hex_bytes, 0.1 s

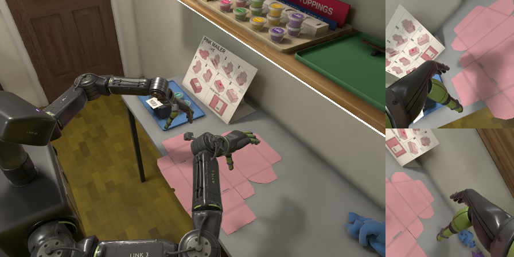R 165 751 681, 40 91 10, 58 -34 74, 96, tips 15 -12 123, 21 106 124, 4 106 125, -13 107 122, -28 104 102. L -59 843 938, -16 99 -2, -85 -15 -50, 96, tips 15 12 123, 21 -106 124, 4 -106 125, -13 -107 122, -28 -104 102. Base. Camera 1775, 0 68 73, 100 0 0

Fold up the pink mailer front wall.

7977308C792685E8AC0008008008008008008008008008008008008008008008008048027FE800800800000800800800800800800800800800800800800800800800800800800
